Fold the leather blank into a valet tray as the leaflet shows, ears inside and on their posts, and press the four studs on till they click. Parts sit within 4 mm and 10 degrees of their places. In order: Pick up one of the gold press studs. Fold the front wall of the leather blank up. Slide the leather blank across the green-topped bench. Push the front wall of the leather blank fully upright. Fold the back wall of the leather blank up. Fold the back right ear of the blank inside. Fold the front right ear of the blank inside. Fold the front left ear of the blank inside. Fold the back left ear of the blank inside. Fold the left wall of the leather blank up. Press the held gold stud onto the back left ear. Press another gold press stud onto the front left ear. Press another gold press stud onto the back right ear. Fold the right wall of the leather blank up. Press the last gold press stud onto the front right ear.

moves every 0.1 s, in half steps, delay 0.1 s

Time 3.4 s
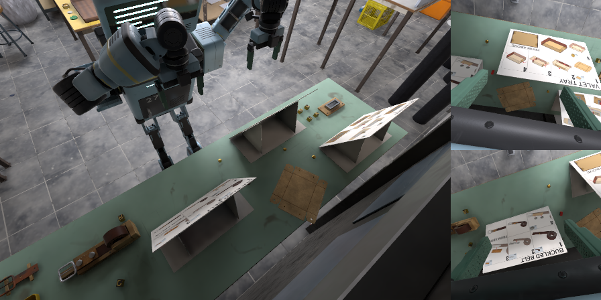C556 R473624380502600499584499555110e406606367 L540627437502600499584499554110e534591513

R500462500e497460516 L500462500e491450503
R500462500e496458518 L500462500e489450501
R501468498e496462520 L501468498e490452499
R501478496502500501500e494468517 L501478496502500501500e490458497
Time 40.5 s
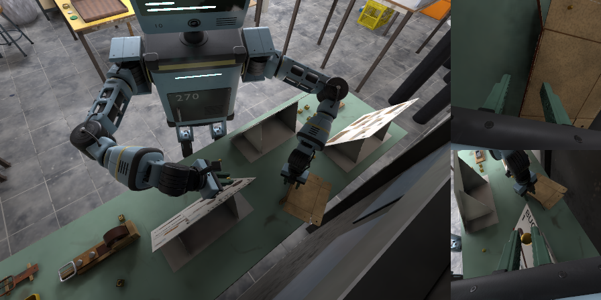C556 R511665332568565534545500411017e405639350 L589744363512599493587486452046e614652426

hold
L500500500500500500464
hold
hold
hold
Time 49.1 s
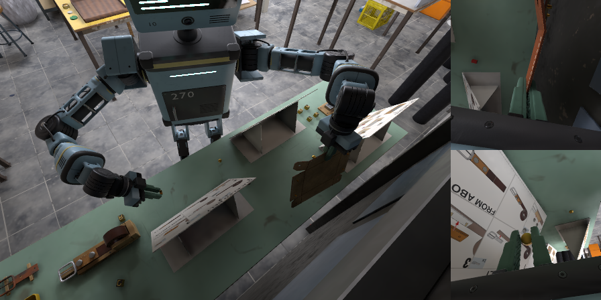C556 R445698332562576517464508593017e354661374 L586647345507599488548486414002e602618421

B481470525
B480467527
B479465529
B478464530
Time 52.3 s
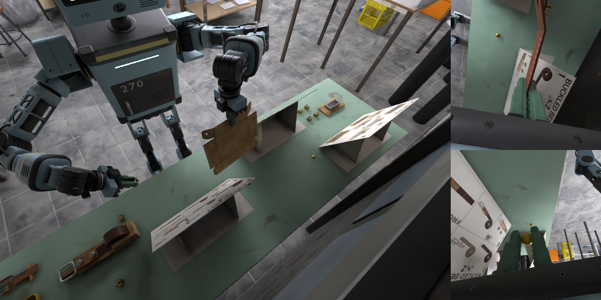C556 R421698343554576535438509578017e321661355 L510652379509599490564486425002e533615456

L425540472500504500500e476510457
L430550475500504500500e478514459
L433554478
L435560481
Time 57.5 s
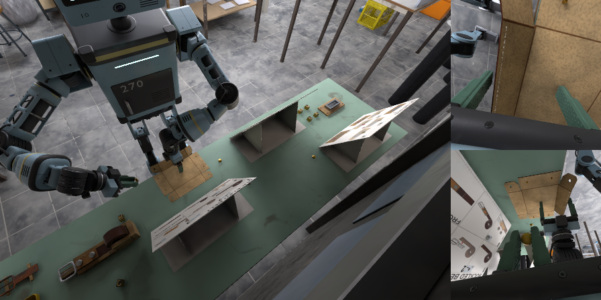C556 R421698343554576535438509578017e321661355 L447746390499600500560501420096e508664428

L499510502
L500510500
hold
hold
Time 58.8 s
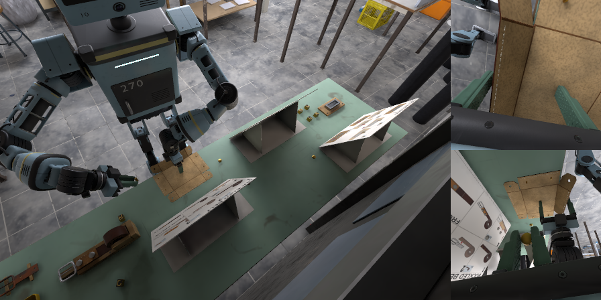C556 R421698343554576535438509578017e321661355 L447747389500600499560499420094e508665428

L509512492501502503497
L506516496
L506518494503500503486
L505518497503500503500
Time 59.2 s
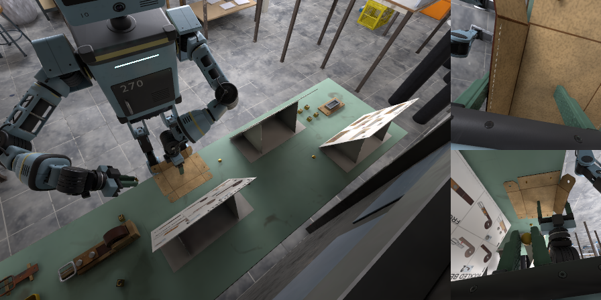C556 R421698343554576535438509578017e321661355 L448747388501600498560498420089e508664428

hold
L498518506
hold
L501516503510502508500
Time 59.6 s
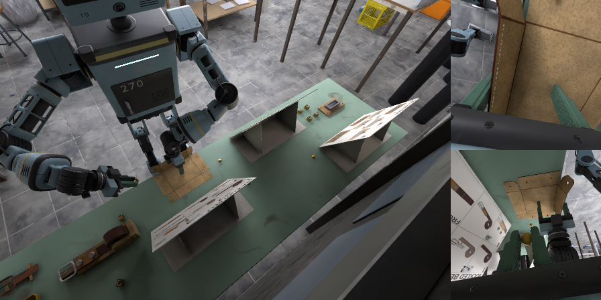C556 R421698343554576535438509578017e321661355 L449747387501600497560497420080e508664428

L502514501513502511494
L505512497517500512500
L506512496518500514491
L505512497517500514500
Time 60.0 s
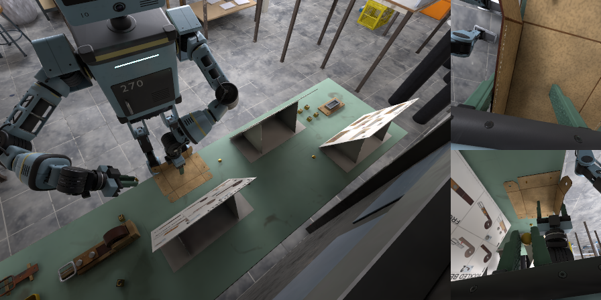C556 R421698343554576535438509578017e321661355 L450747386497600503560504420073e508664428

L503512499517500512496
L506512496515500511500
L506514496513500511494
L506514494511500510500
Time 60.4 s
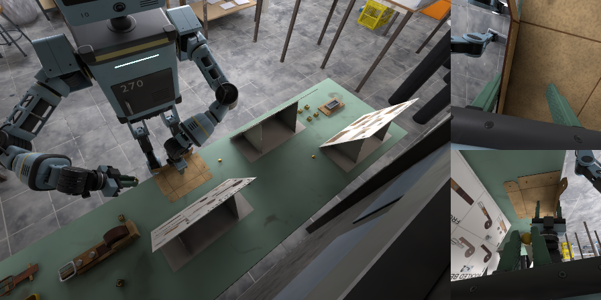C556 R421698343554576535438509578017e321661355 L450746385491599512559515421063e508665429

L506516494510500508490
L509518490
L509518492507500504488
L509516490518500514500
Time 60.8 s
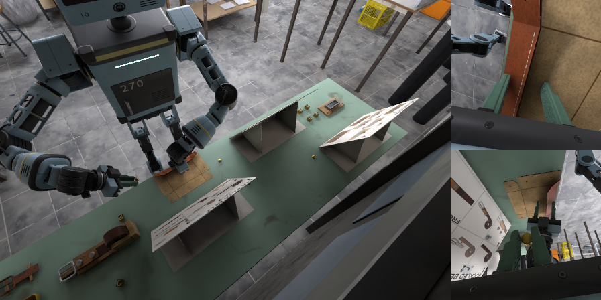C556 R421698343554576535438509578017e321661355 L452745384487598517559522422047e507666428

L506514494529500522485e471522491
L506516494518500514500e479514493
L503518499503500503491
L503516499496500499500
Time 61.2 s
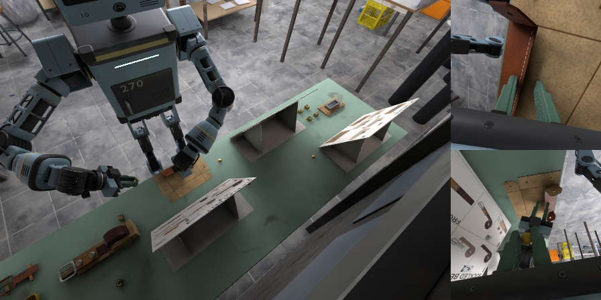C556 R421698343554576535438509578017e321661355 L453745382477593530556538426027e503668427

L503512499495500496500
L501512503492500493500
L498512506487500489505
L495512509482500486500
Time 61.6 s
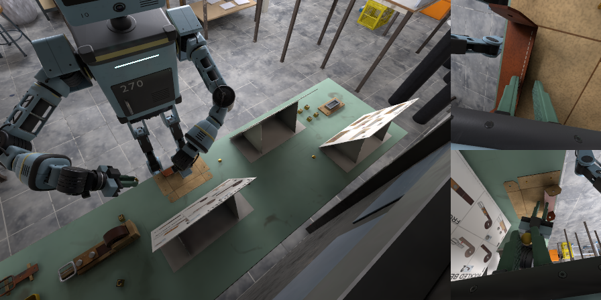C556 R421698343554576535438509578017e321661355 L453745382479594526557534425021e504667427

L491512516480500485514
L487512521480500485500
L489510520482500486520
L488504517485500489500
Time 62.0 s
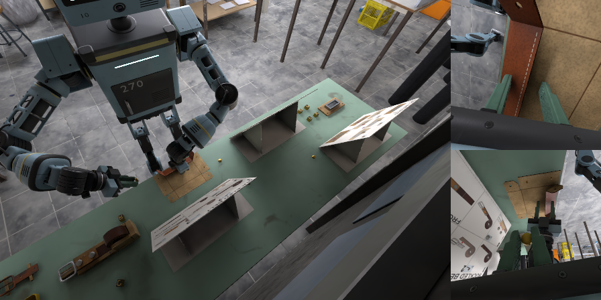C556 R421698343555576535438509578017e321661355 L452746384490599512559516421042e508664428

L494494511488500492515
L498480508493500496500e508478496
L501464503497500497500
L504442495
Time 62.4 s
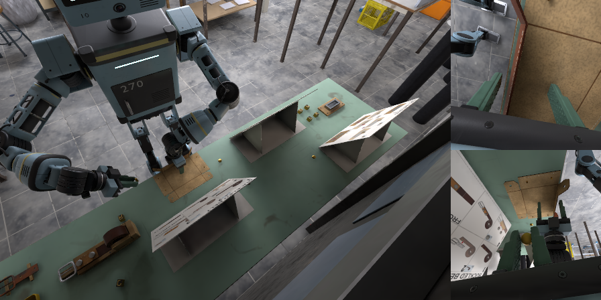C556 R421698343555576535438509578017e321661355 L450744386497600503560504420070e509662428

L509428486500500500539
L525448468498500499500
L540478448
L548498438499500497500
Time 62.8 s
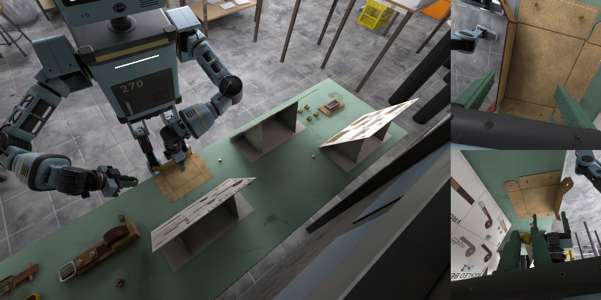C556 R421697343555576535438509578017e321661355 L453731383498600501560502420098e512654428

L546504435e489496490
L546506435499500497500e485496489
L545504439496500499500e484500491
L529504463
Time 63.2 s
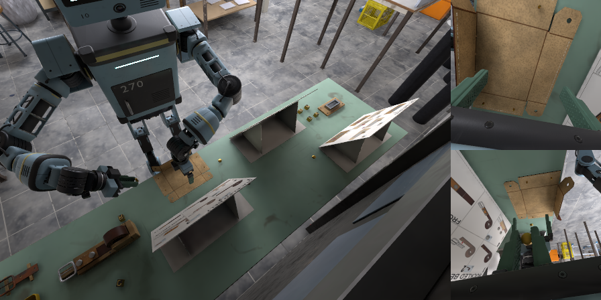C556 R421698343554576535438509578017e321661355 L463731369499600501560501420109e510653426

hold
hold
hold
L494528504501500498500
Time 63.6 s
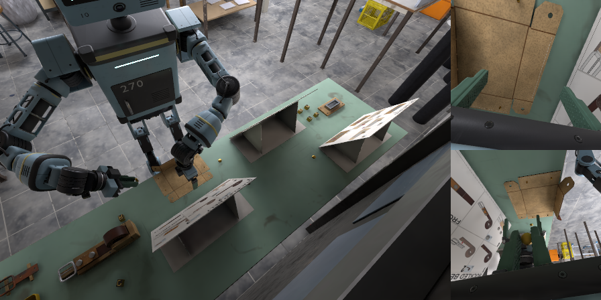C556 R421698343554576535438509578017e321661355 L467731364499600499560500420109e508654425

L491556510503502499500
L487568513504502501500
L492560510
L493542508
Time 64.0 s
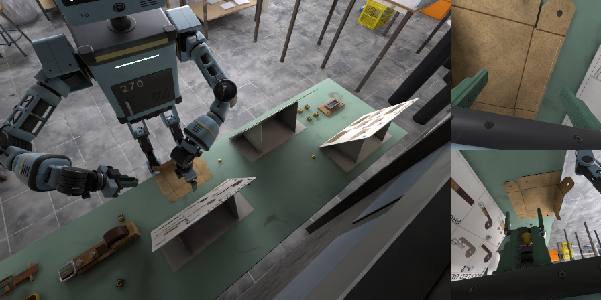C556 R421698343554576535438509578017e321661355 L465741366500600501559501419109e506659425

L497522503
L500512500500500500500
L500512500
L499512502
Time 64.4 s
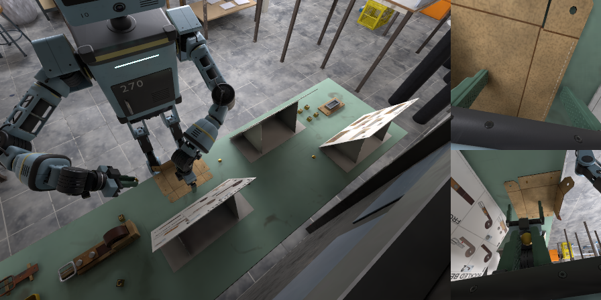C556 R421698343555576535438509578017e321661355 L465747367499600501559501419109e504663425

L499518504500500500495
L498520506
L498522506500500500487
L498522506
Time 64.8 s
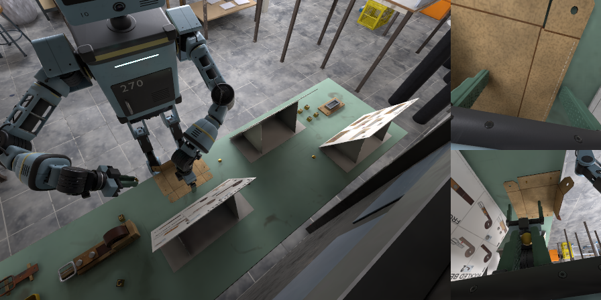C556 R421698343554576535438509578017e321661355 L464747367499600501559501419107e504663425

hold
hold
hold
L498522508500500500505
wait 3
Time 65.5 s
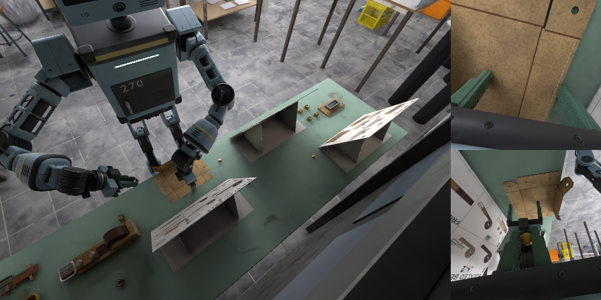C556 R421698343554576535438509578017e321661355 L465747366499600501559501419100e504663425

hold
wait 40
L498522508500500500490
L498520508499500497500
L496518507493500496500e503500499
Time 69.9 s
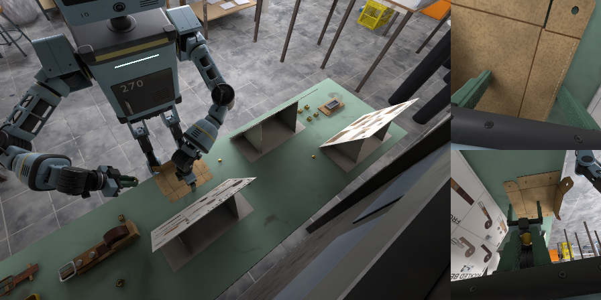C556 R421698343554576535438509578017e321661355 L465747366499600501559502419098e504663425

L495516509488502492495
L494512511483502488492
L494510511482502486500
L494510513480502485490
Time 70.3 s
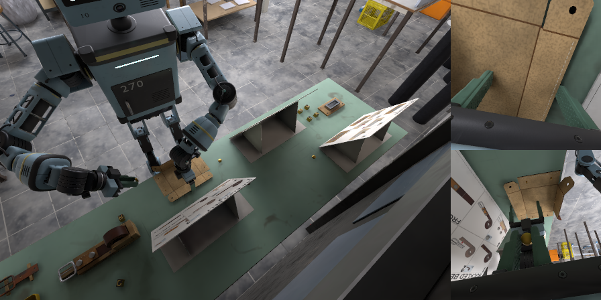C556 R421698343554576535438509578017e321661355 L465746366505600493559491420095e506661425

L491512514480502485500
L491512514482500486500
L491514516485502489489
L491514516487502489500
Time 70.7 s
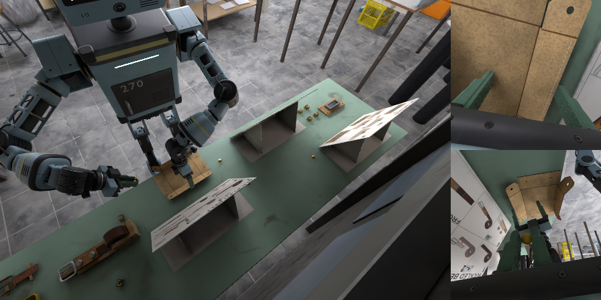C556 R421698343554576535438509578017e321661355 L464743367516596478557473423090e507659425

L491514516492502493500
L493510515501502498500
L497514510509502505500
L501518503516500509512e496500499
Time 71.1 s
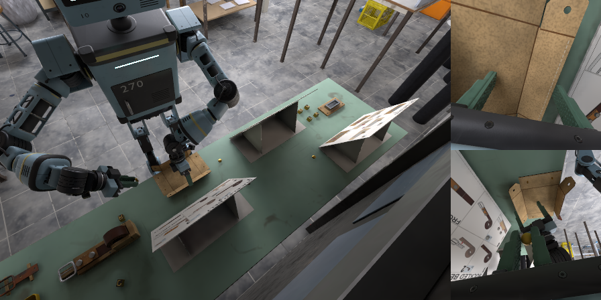C556 R421698343554576535438509578017e321661355 L463742368520594472555466424085e507658425

L505518497522500516500
L503520497527500519522
L503518499527500519500
L499514502522500516500
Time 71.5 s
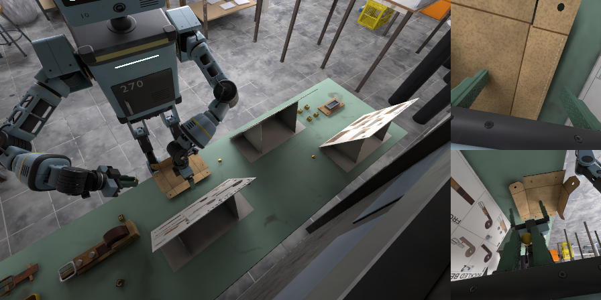C556 R421698343554576535438509578017e321661355 L464745367508599489558487420109e507659425

L500508500512500508500
L498502499503500503500
hold
hold
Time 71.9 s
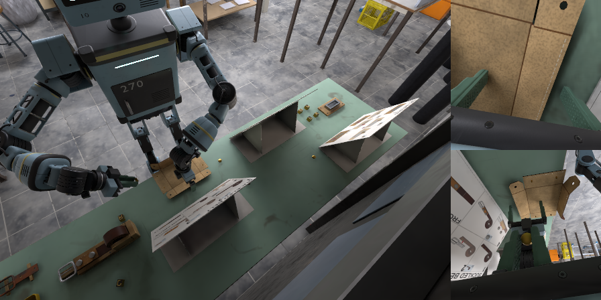C556 R421697343555576535438509578017e321661355 L464746367502600497559497419110e505661425

hold
hold
L500504500
L502506501
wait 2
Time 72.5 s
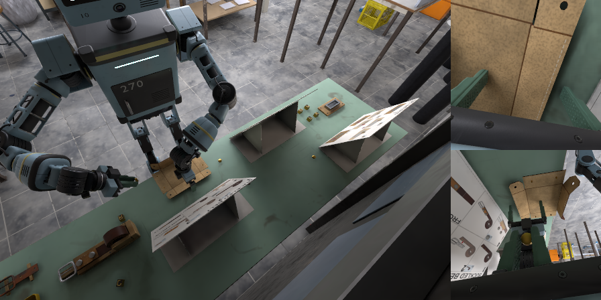C556 R421698343555576535438509578017e321661355 L464746367502600497559496419110e505661425

L491510508503500503500
L483518513505500504495
L483520513
L488522511500502500486
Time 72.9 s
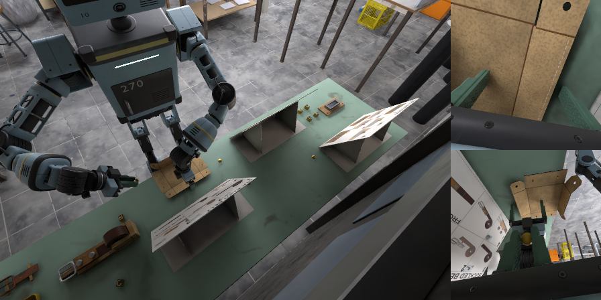C556 R421698343554576535438509578017e321661355 L463747368500600500559500419103e505662425

hold
hold
L495518503491498495500
L494514504486498491496
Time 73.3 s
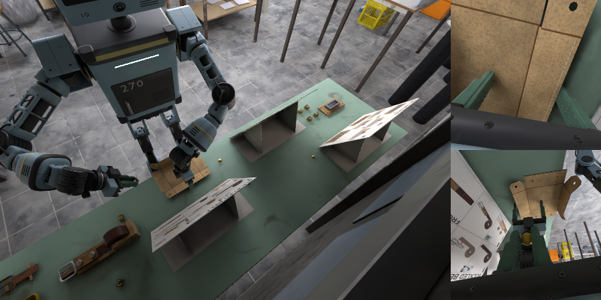C556 R421698343554576535438509578017e321661355 L462747370500600501558501419091e504662425

L494512504481498488500
L492510506480498485494
L492510506480498485500e501492496
L491510508479500487494e499492496
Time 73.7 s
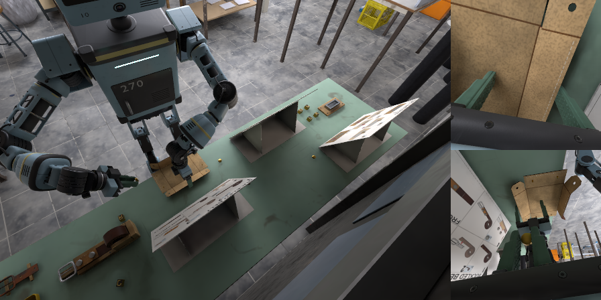C556 R421698343554576535438509578017e321661355 L462745370508599489558486420088e506660425

L491510510479500487500
L491510510481500488494
L491512510483500488500
L490512511483500488494
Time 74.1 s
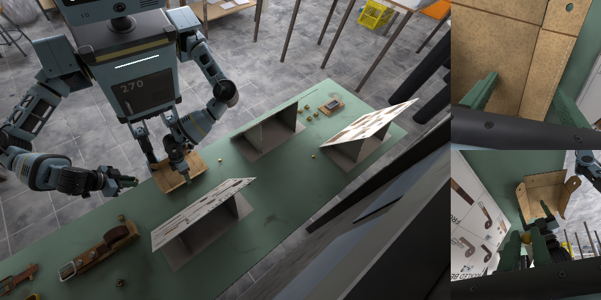C556 R421698343554576535438509578017e321661355 L461743371518595476556470423081e507657425

L490514511483500488500
L490514511484500491494
L489516513488500492500
L490518511491500495494
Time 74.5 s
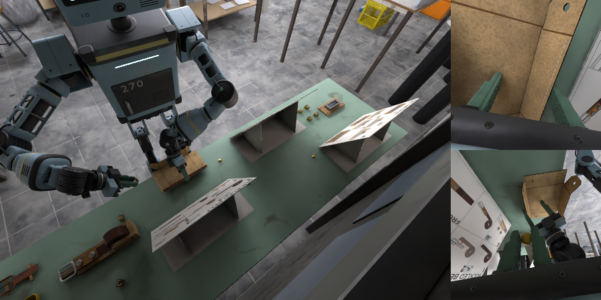C556 R421698343554576535438509578017e321661355 L460742372526590464552455427068e505658424

L490522511500500500500
L491524510505500504491
L489526513505500504500
L490524511501500503489
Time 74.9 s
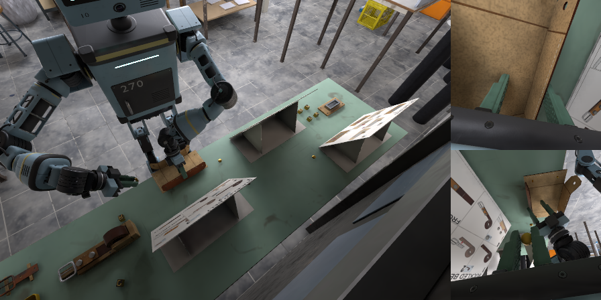C556 R421698343554576535438509578017e321661355 L458743374527589464552455428050e505659424

L489526513505500504500
L493524508508500507488
L491526510510500508500
L493524508508500507490
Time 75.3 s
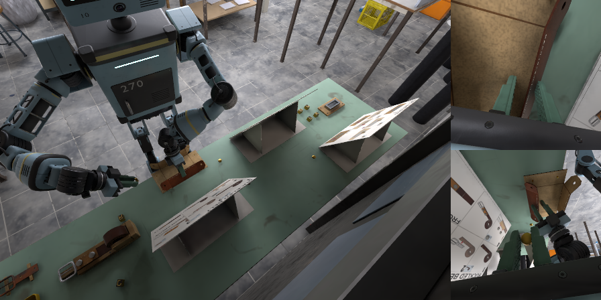C556 R421698343554576535438509578017e321661355 L457745376524591467554459426029e505660424

L494520506506500506500
L496516505507500504500
L500514500510500508500
L504512495513500511507e502496501
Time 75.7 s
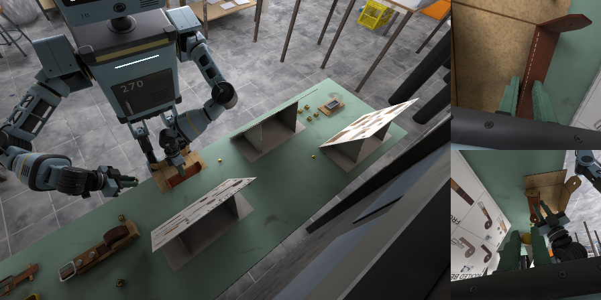C556 R421698343554576535438509578017e321661355 L457745376521594472555465424021e505660425

L508512490517500514500
L509512486522500516516
L512508481520500515500
L510504482518500514500
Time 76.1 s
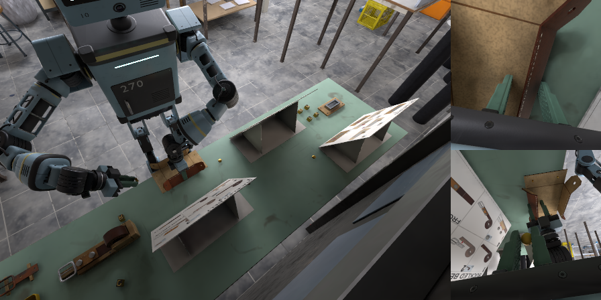C556 R421698343554576535438509578017e321661355 L458746374511598486557482420042e506658425

L520500471515498511500
L521500467513500511500
L523502468510500508500
L523502469505500504500
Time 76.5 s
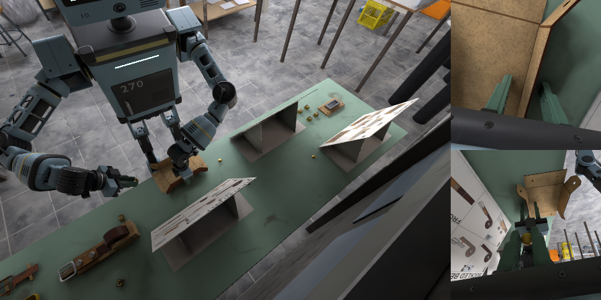C556 R421697343555576535438509578017e321661355 L462746368502600498558497419042e505660425

L519502475
L515502480
L512502483
L512502483
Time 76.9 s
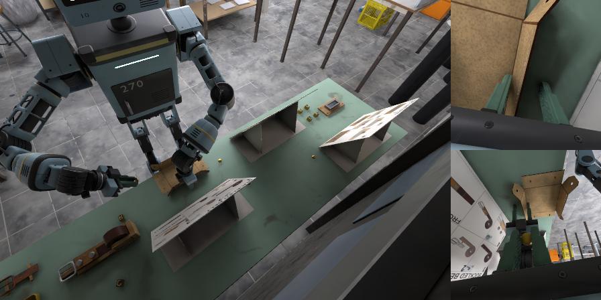C556 R421698343555576535438509578017e321661355 L466746363501600499559499419042e503661424

L512502483
L514502483
L514504483
L511502485
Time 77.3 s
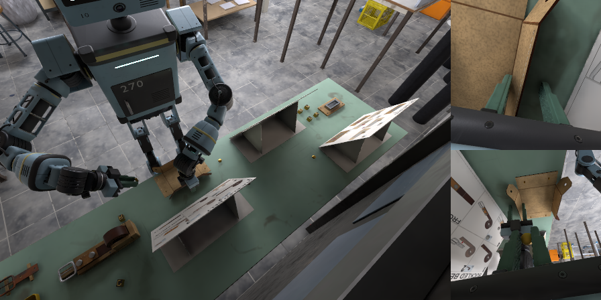C556 R421698343555576535438509578017e321661355 L469746359501600499559499419042e502661423

L500494500
L489482513500500500508e513480500
L492464512
L497452503
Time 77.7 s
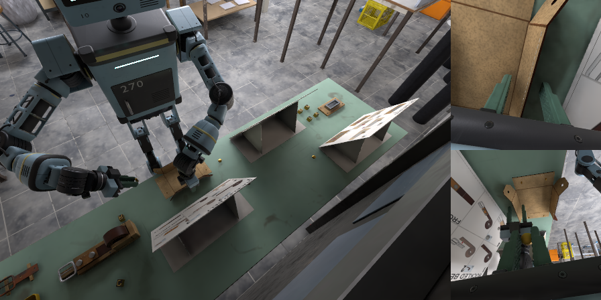C556 R421698343554576535438509578017e321661355 L468743360501600499558498419050e502660423

L499450497499504502500
L496456494499510504540
L490470491500520506540
L488484486497528510529
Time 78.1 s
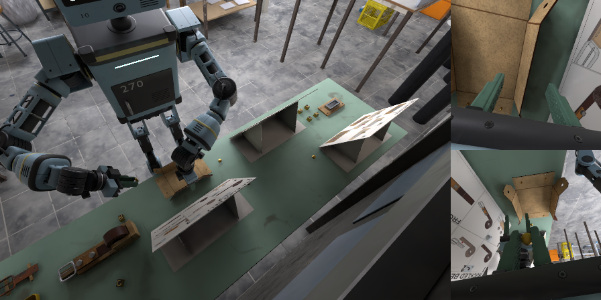C556 R421698343555576535438509578017e321661355 L468733359499600498554499416071e505654423

L486496485497532510500
L486500485497534510500
L483502486496534511500
L485502487496532511500
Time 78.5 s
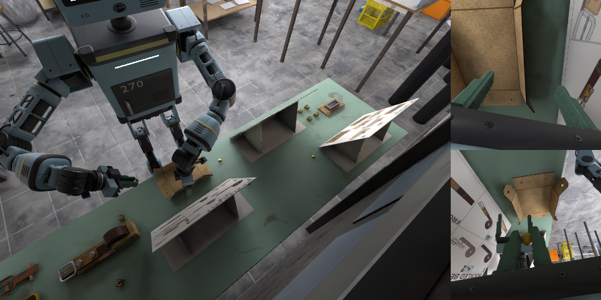C556 R421698343554576535438509578017e321661355 L465731356491600497532500405092e504655423

L485502487497532510500e487504494
L485502487497532510500
L485500487497532510500
L485502489497532510500
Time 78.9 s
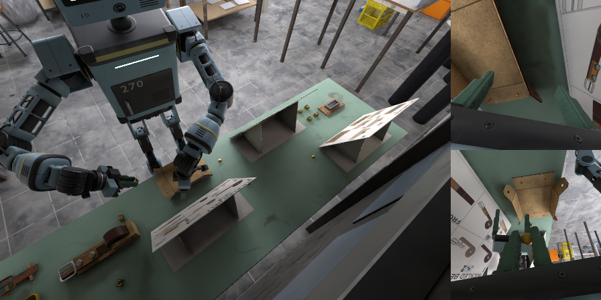C556 R421698343554576535438509578017e321661355 L461732353483599498508500400092e502657422

L485500487497532510500
L487502489497530510500
L490500492498520508500
hold
